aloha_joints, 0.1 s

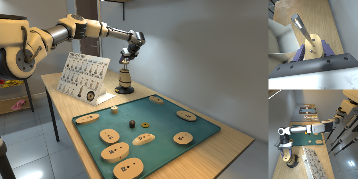R joints -48 106 114 61 -71 -87 75, 847 392 224, -3 71 -71, 100 4 0, 56. Torso joints 681. Base. Camera 280 -532 447, 54 76 -37, 82 -57 2
[-0.846, 1.842, 1.990, 1.062, -1.244, -1.522, 1.317, 0.51, 0.681, 0.000, 0.000, 0.000]

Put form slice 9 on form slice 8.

[-0.845, 1.790, 2.002, 1.067, -1.206, -1.499, 1.279, 0.47, 0.681, 0.000, 0.000, 0.000]
